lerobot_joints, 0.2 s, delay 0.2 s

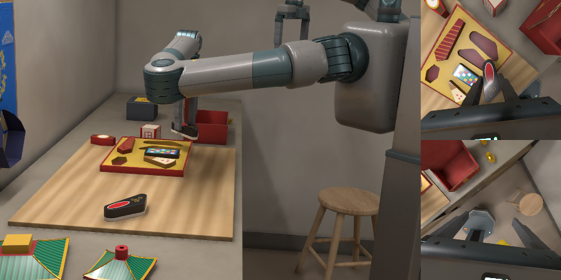R joints 115 35 -88 112 -65 97 -101, 504 -134 320, 0 0 -100, 0 -100 0, 128. L joints 70 62 -64 120 86 -102 57, 505 349 111, -1 0 -100, 2 -100 0, 45. Torso joints 654. Base. Camera -803 1483 545, 70 -67 -27, -68 -73 5
{"right_j1.pos": 114.9, "right_j2.pos": 34.5, "right_j3.pos": -88.3, "right_j4.pos": 111.5, "right_j5.pos": -65.1, "right_j6.pos": 96.9, "right_j7.pos": -101.2, "right_grip.pos": 100, "left_j1.pos": 69.8, "left_j2.pos": 61.7, "left_j3.pos": -63.6, "left_j4.pos": 120.1, "left_j5.pos": 86.1, "left_j6.pos": -102.1, "left_j7.pos": 57.1, "left_grip.pos": 35, "t1.pos": 653.9, "forward.pos": 0.0, "left.pos": 0.0, "turn_left.pos": 0.0}

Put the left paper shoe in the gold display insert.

{"right_j1.pos": 115.0, "right_j2.pos": 34.5, "right_j3.pos": -88.2, "right_j4.pos": 111.5, "right_j5.pos": -65.0, "right_j6.pos": 97.0, "right_j7.pos": -101.2, "right_grip.pos": 100, "left_j1.pos": 72.2, "left_j2.pos": 55.7, "left_j3.pos": -64.7, "left_j4.pos": 105.9, "left_j5.pos": 82.6, "left_j6.pos": -102.6, "left_j7.pos": 82.5, "left_grip.pos": 34, "t1.pos": 653.5, "forward.pos": 0.1, "left.pos": 0.0, "turn_left.pos": 0.0}
